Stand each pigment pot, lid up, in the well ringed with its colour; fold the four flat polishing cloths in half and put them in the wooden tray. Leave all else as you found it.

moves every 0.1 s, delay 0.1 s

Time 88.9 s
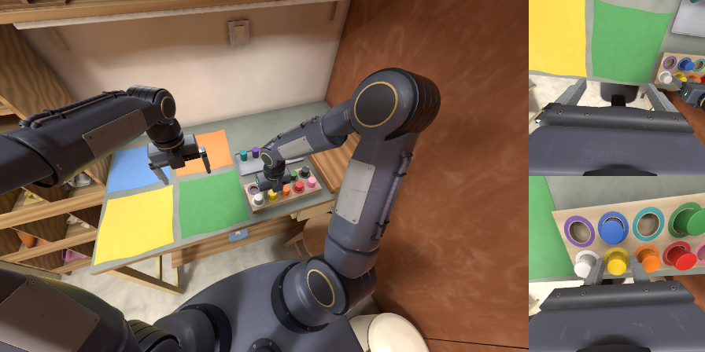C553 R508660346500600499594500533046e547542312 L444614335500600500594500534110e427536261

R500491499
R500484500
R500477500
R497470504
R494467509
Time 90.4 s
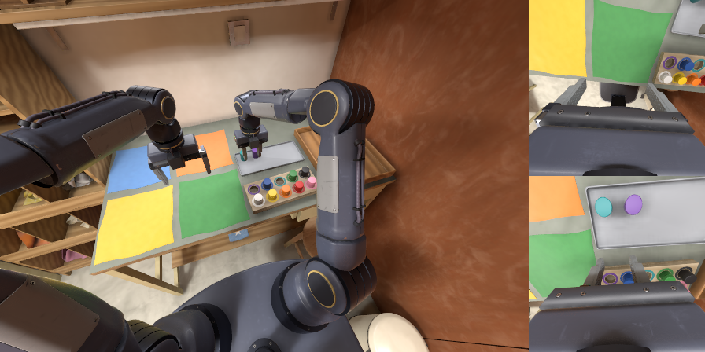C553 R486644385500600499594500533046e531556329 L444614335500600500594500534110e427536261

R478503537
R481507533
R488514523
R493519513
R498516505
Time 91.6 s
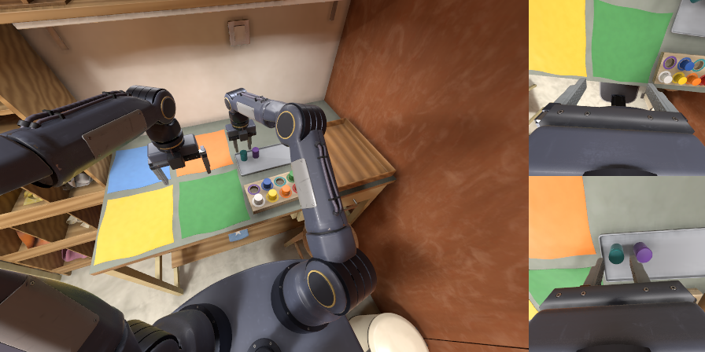C553 R477652400500600499594500533046e521571339 L444614335500600500594500534110e428535261

R501510499
R501513499
R500514499
R500513499
R501511499e502507504
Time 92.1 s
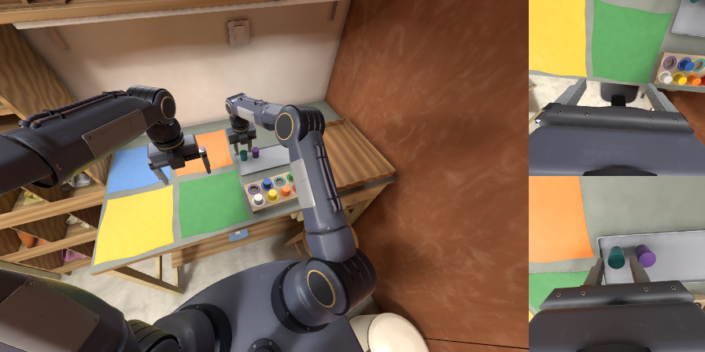C553 R477658400500600499594500533046e520573340 L444614335500600500594500534110e428536261

R501507499
R500503499
hold
hold
hold
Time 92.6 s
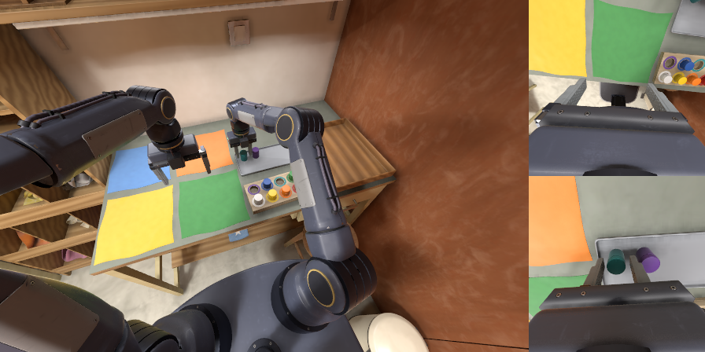C553 R477661400500600499594500533046e521575341 L444615335500600500594500534110e428535261

R500499499501500500496
hold
hold
hold
hold
R501499499500500500496
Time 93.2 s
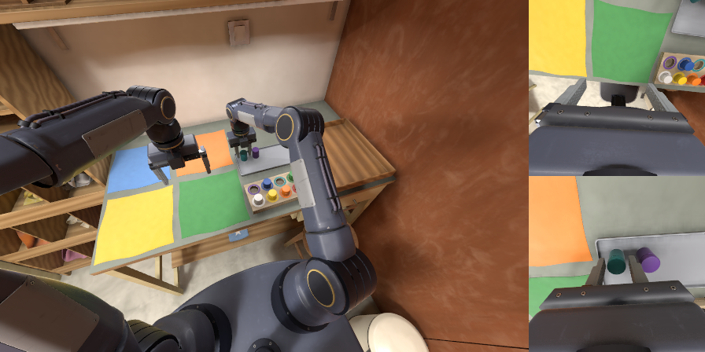C553 R477661400500600500594500533042e521575341 L444615335500600500594500534110e428536261

hold
R500499499500500500496
hold
R500499499500500500496
hold
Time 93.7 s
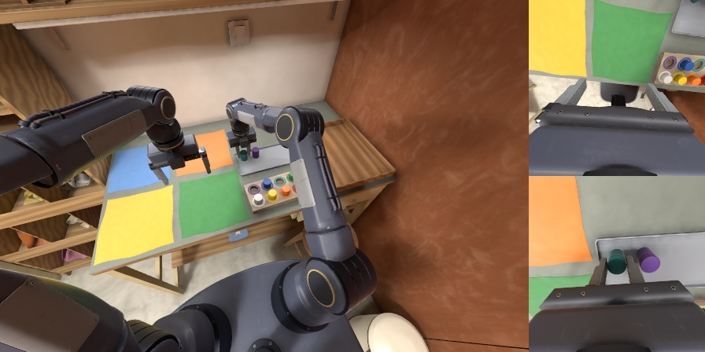C553 R477661400500600500594500533031e521575341 L444615335500600500594500534110e428536261

R501499499500500500496
hold
R500499499
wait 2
R500496499
R500492499
R500485499
R500478499
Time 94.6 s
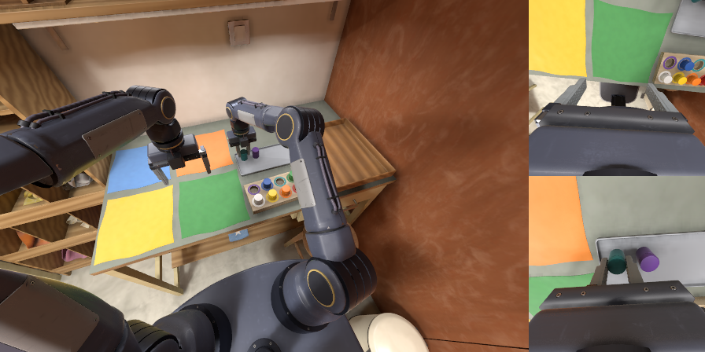C553 R477659400500600500594500533031e521574340 L444615335500600500594500534110e428535261

R501470499
R502464498
R506462494
R512465488
R522475479
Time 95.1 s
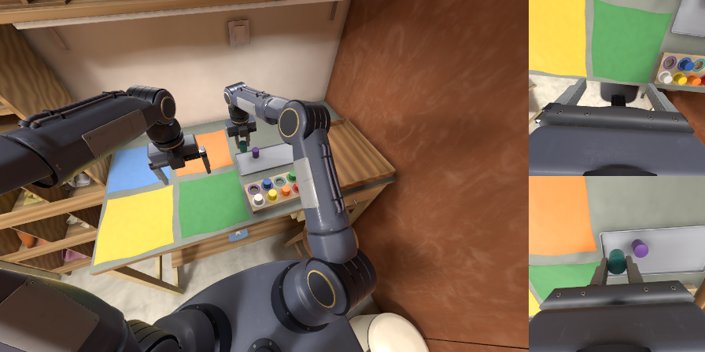C553 R479643399500600500594500533031e524565335 L444615335500600500594500534110e428535261

R530488471
R535497468
R535498468
R534499468
R534499467
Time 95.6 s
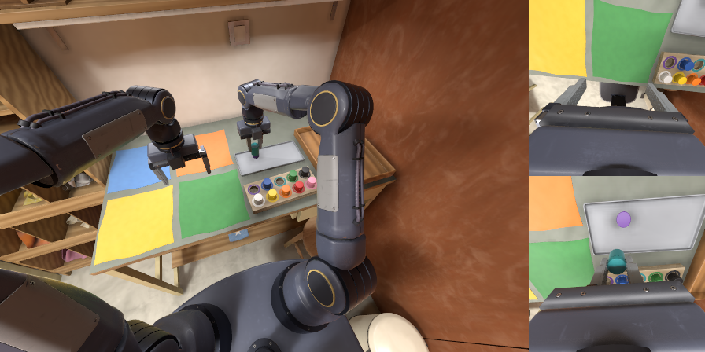C553 R495639384500600500594500533031e539550324 L444615335500600500594500534110e427536261

R533499468
R534500468
R533503469
R529508472
R520516480
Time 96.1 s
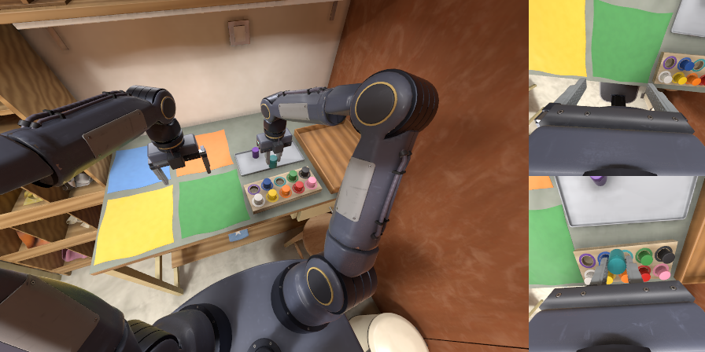C553 R511640369500600500594500533031e551542311 L444614335500600500594500534110e427536261

R512523488
R505524495
R501521498
R500516499
R500510499
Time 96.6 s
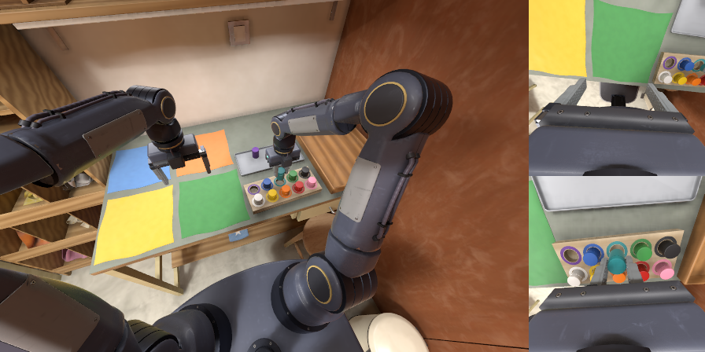C553 R516650364500600500594500533031e551543313 L444615335500600500594500534110e427536261

R500504499
hold
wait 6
R500501499
R501503499
R501506498
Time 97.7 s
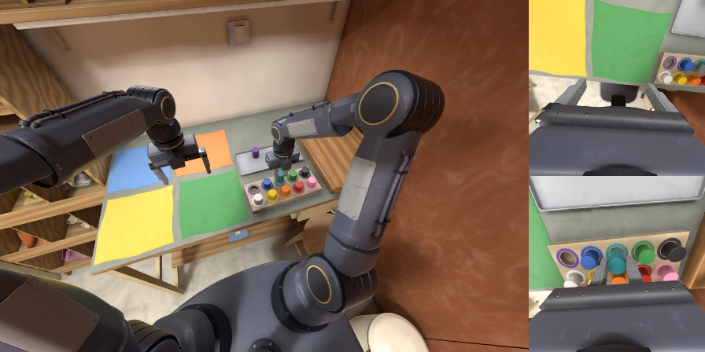C553 R516653364500600500594500533031e551544315 L444615335500600500594500534110e427536261

R500509499
R500510499
R500510499e501506507
R500508498
R500506499
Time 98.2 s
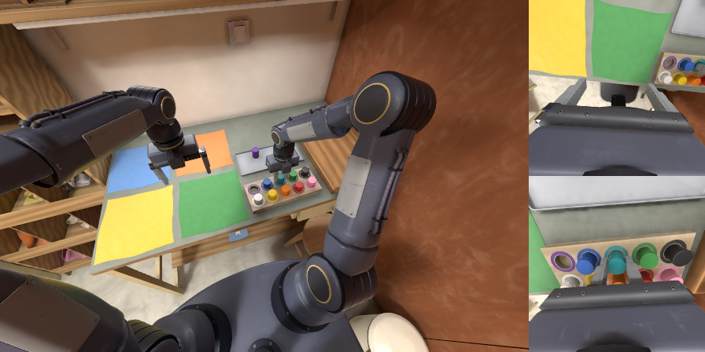C553 R516658364500600500594500533031e550546318 L444614335500600500594500534110e427536261

hold
hold
R500500499500500500515
hold
hold
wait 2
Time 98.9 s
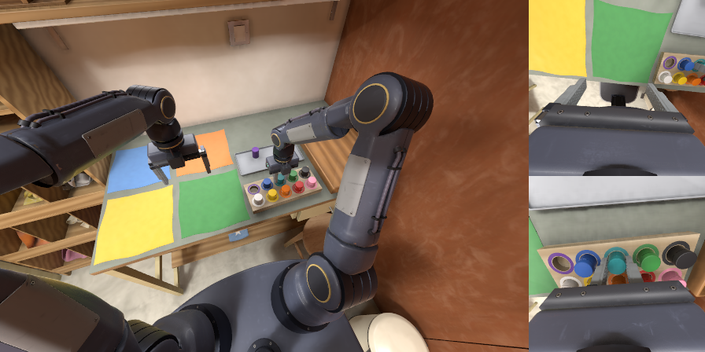C553 R516659364500600500594500533042e550547318 L444614335500600500594500534110e427536261

hold
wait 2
R499496499
R499492499
R500485499
R500479500
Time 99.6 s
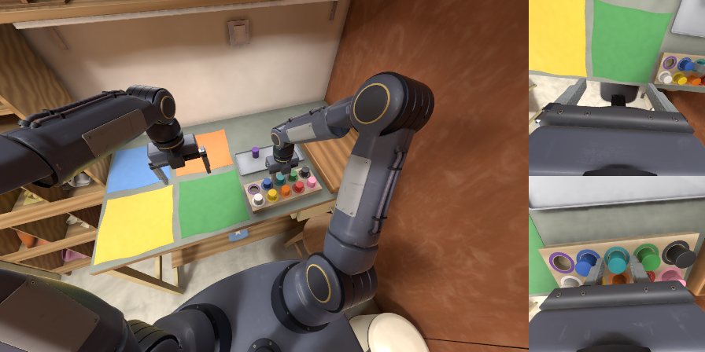C553 R516657364500600500594500533046e551546317 L444614335500600500594500534110e427536261

R498471502
R495468507
R488474517
R481484528
R477493536
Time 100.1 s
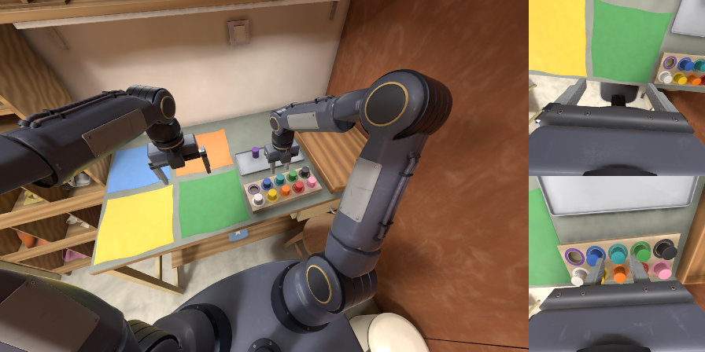C553 R513644370500600500594500533046e550545316 L444614335500600500594500534110e427536261

R476498537
R476500537
R475500537
R476499538
R476500537
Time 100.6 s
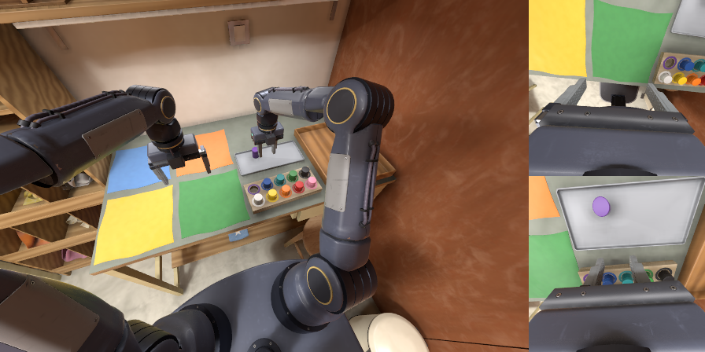C553 R500644389500600499594500533046e538556330 L444614335500600500594500534110e427535261

R478504534
R480509529
R487514519
R493518510
R499515503
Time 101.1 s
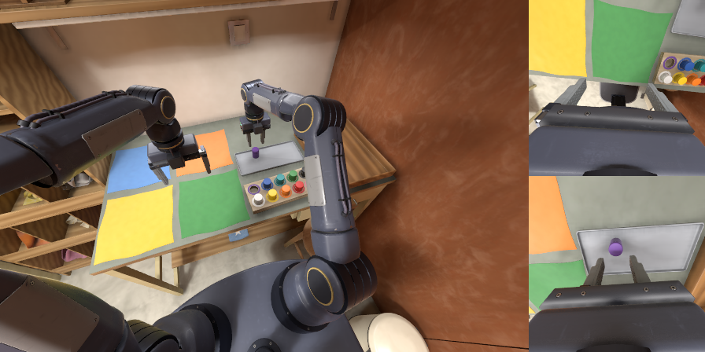C553 R491648404500600499594500533046e529569339 L444614335500600500594500534110e428535261

R500509501
R500504499
R500501499
hold
hold
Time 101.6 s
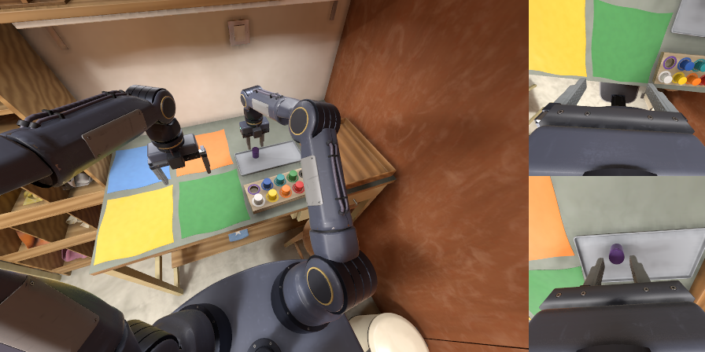C553 R491652405500600500594500533046e528570340 L444614335500600500594500534110e427535261

R500502499
R500505499
R500509498
R500512499
R500514499
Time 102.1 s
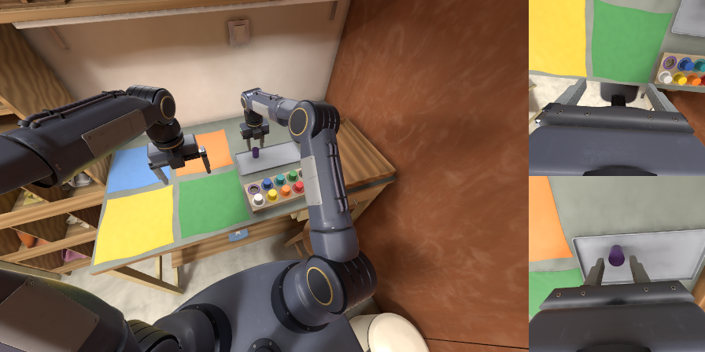C553 R491656405500600500594500533046e528572340 L444614335500600500594500534110e427535261

R500514499
R500511499
R501507499
R501503499
hold
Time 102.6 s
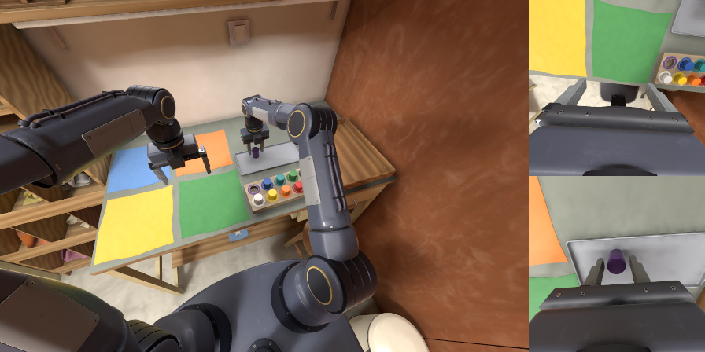C553 R491661405500600500594500533046e528574341 L444614335500600500594500534110e427535261

hold
hold
R500499499500500500496
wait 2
R500499499500500500496
hold
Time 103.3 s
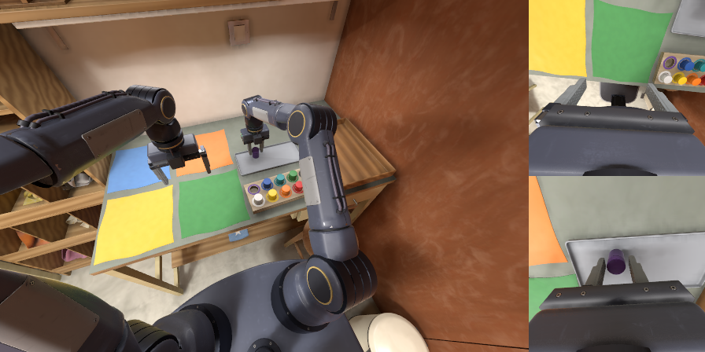C553 R491661405500600500594500533038e528574341 L444614335500600500594500534110e427535261

R500499499500500500496
hold
R500499499500500500496
hold
R500499499500500500496
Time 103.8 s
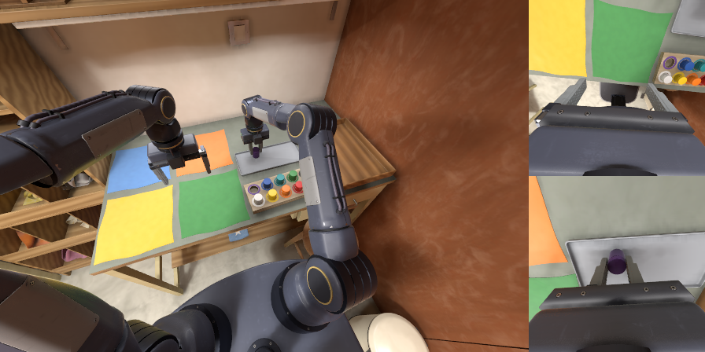C553 R491661405500600499594500533031e528574342 L444614335500600500594500534110e427535261

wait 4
R500496499
R500492499
R500486499
R500479499
R500471499
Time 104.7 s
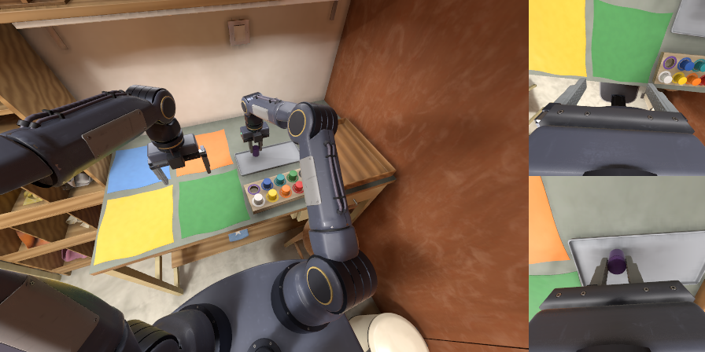C553 R491657404500600499594500533031e528573341 L444614335500600500594500534110e427535261

R500466498
R500463492
R500464485
R500475472
R499486461
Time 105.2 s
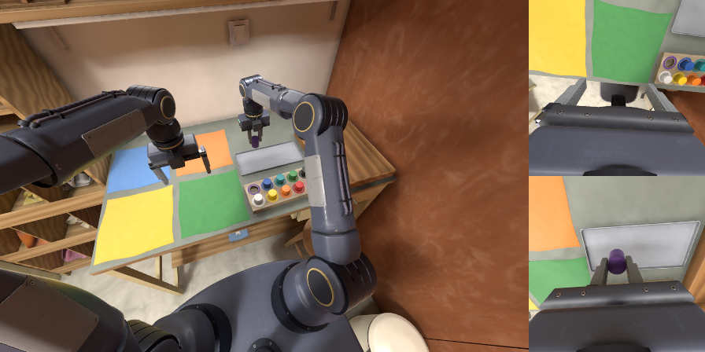C553 R491641401500600500594500533031e529565336 L444614335500600500594500534110e427535261

R499495455e517472478
R500498455
R500499455
R499499454
R499499454
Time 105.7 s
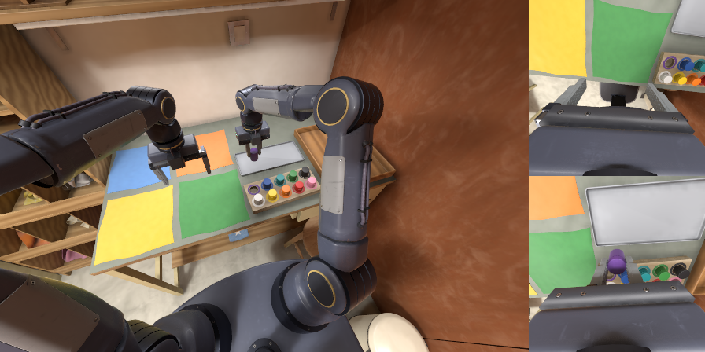C553 R490639376500600500594500533031e538549322 L444615335500600500594500534110e427536261

R499500454
R500504458
R500509463
R499517474
R499523484
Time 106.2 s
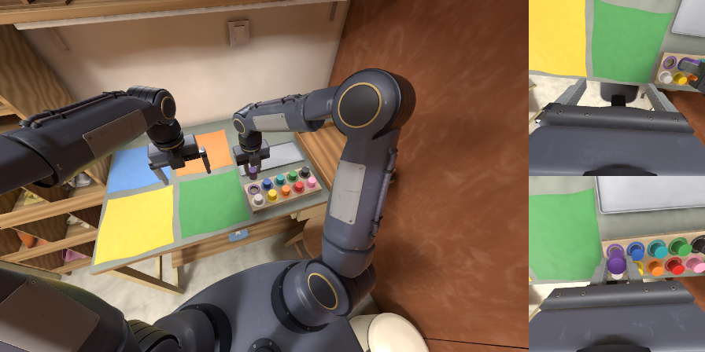C553 R489643356500600500594500533031e540543314 L444615335500600500594500534110e427536261

R500524493
R501521497
R501515499
R500509500
R500504500
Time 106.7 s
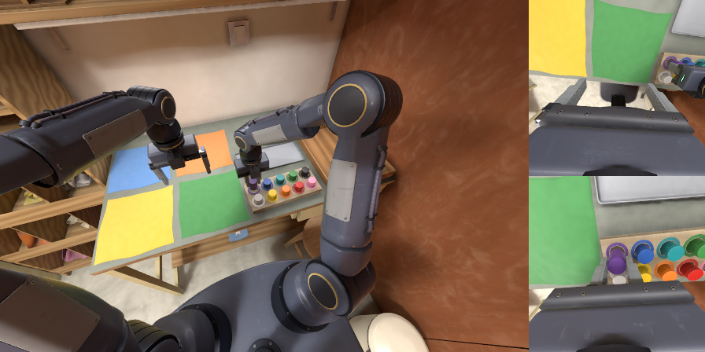C553 R489653355500600499594500533031e538545317 L444615335500600500594500534110e427536261

hold
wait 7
R501501498
R501503497
R501506497
R500508498
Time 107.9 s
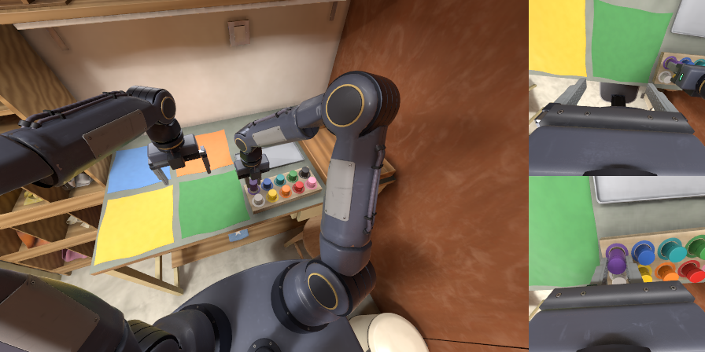C553 R490654355500600499594500533031e538545318 L444615335500600500594500534110e427536261

R500510499
R500510499
R500509500
R501506500
hold
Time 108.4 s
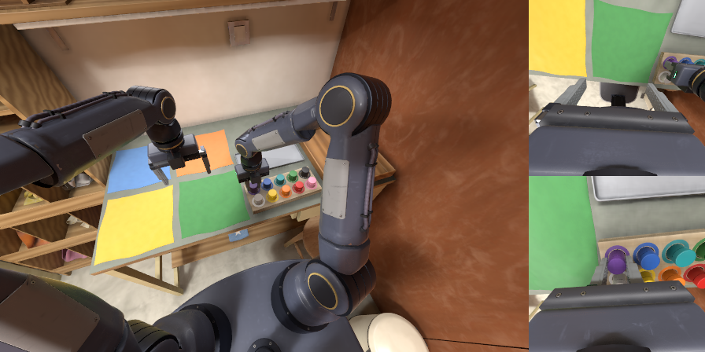C553 R490659354500600499594500533031e536547320 L444615335500600500594500534110e427536261

R500500499
hold
hold
R500500499501500500515
hold
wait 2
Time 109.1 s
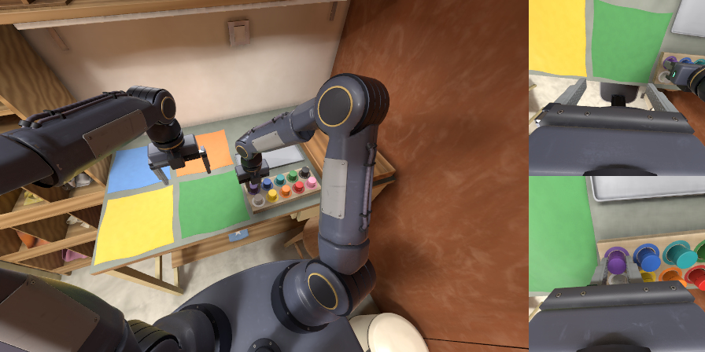C553 R490660354500600500594500533043e535547320 L444615335500600500594500534110e427536261

hold
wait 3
R500496499 L500501499500501500500
R500492499 L499503499500502500496
R500486499 L498505499500505500500
R500481499 L497508499500507500493
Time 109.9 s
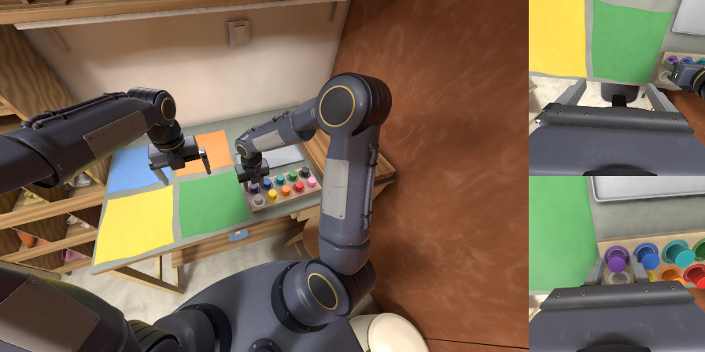C553 R490658354500600500594500533046e536547319 L444616335500600500595500532110e427536261

R500474499 L496510500500509500500
R500471499500499500500 L495512500500510500496
R499472499500497500500 L495513500501512500500
R497478499500494500500 L495512500501513500496
R495488499500489500500 L494510500500515500500
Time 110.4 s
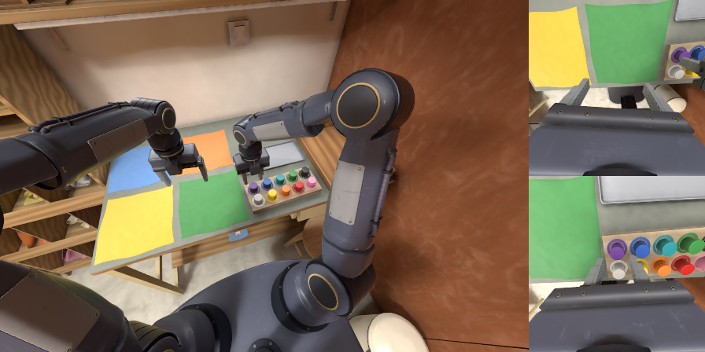C553 R489644354500600500593500537046e540542313 L441622336500600500599500512095e426537263

R493495499500485500503 L494510500500516500497
R492500499500483500500 L494510501500516500500
R492501499500482500504 L494510501500517500497
R491501498500482500500 L494509501500517500500
R492501498500483500500 L494508501500516500496
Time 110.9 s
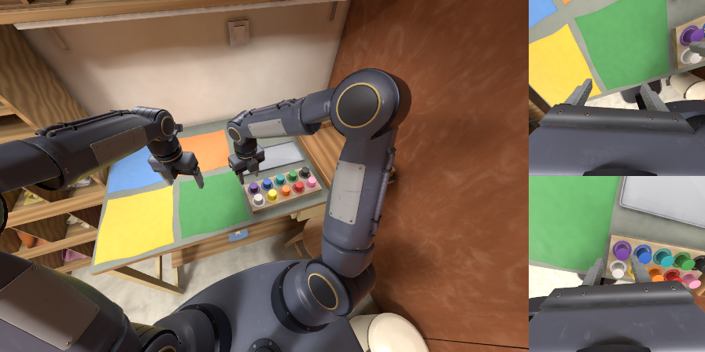C553 R485643354500600500578500562050e540543315 L438628336500600500598500482089e423538266

R492501498500482500500 L494509501501516500500
R492501499500482500500 L494509500501517500497
R492501499500482500500 L494509500500517500500
R492501499500482500503 L494509501500517500497
R492501499500483500500 L495509501500516500500
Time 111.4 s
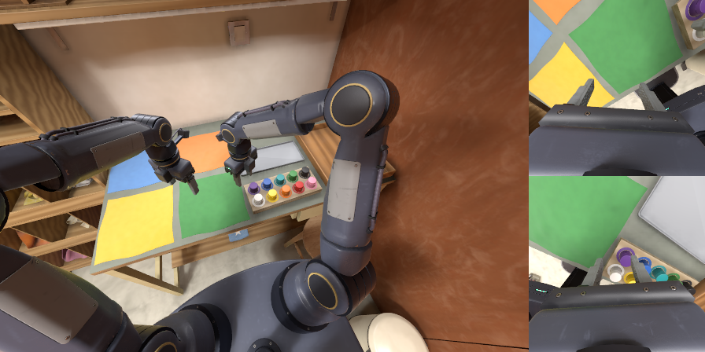C553 R481644354500600500554500584050e538546318 L435633337500600500589500454079e420540268

R492500498500482500505 L495509500500516500496
R492501498500482500500 L494509501500516500500
R492501498500482501500 L494509501500517500497
R492501499500483501500 L494509501500516500500
R492500499500482500500 L494509500500516500496
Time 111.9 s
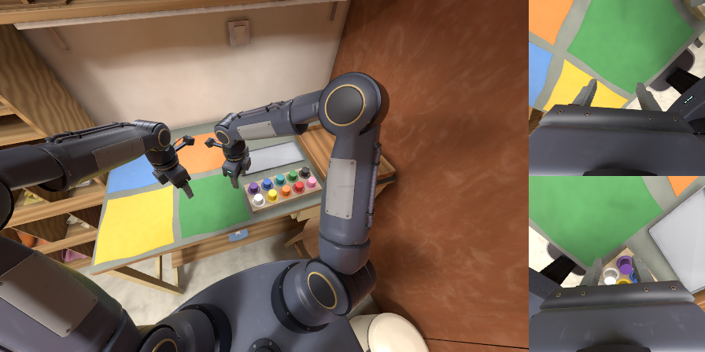C553 R477645353500600500528500596055e537547320 L432637338500600500573500432072e418542270

R492501498500482500500e498508508 L494509501501517500500
R492501498500483500503e498507508 L494509501501517500497
R492501499501483500500e497506507 L495509501500516501500
R491501499501482500504 L495509501500516501497
R493502499500483500500 L495510501500516500500
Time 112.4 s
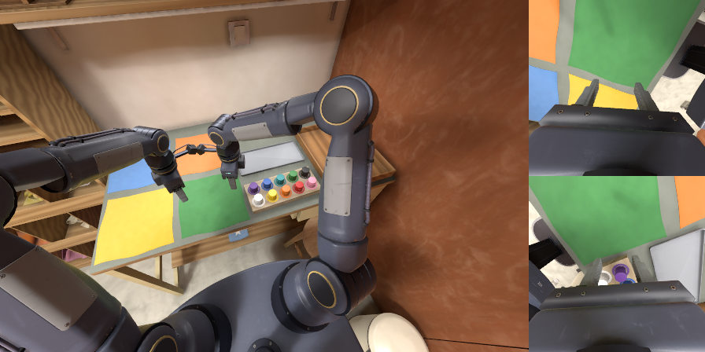C553 R472646353500600500493500600057e535551324 L429643339500600500548500412062e414545273

R493504498500484500500 L494512500500515500500
R494513498500487500500 L495519500500513500500
R495522499500490500500 L497526500500509500500
R498526499500494500500 L499528500500505500500
R500525499 L500526499
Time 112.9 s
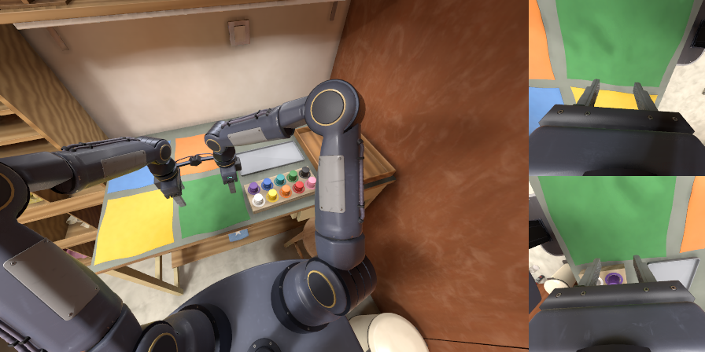C553 R469652353500600500473500596059e533554327 L427652340500600500530500404062e412548276

R500522499 L500523499
R501521499 L500521499501500500500
R500515499 L500515499
R500510499 L501509499
hold
